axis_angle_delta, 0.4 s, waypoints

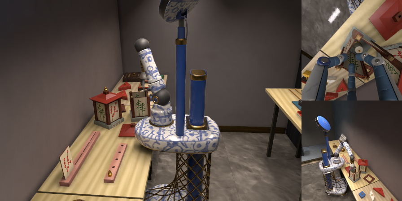R 216 -408 241, 2 0 -100, 96 29 2, 23, tips 0 -20 146, 17 10 147, -17 10 147. Base. Camera -64 1435 920, 12 -91 -39, -99 -12 -3

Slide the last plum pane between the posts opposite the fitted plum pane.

position: 3.6 8.4 3.1; rotation: 0.30 0.02 -0.95 1.9; gripper: 3.0; thumb: 0.0 -0.3 0.0; index: 0.3 0.2 0.0; middle: -0.3 0.2 0.0
base: 0.0 0.0 0.0
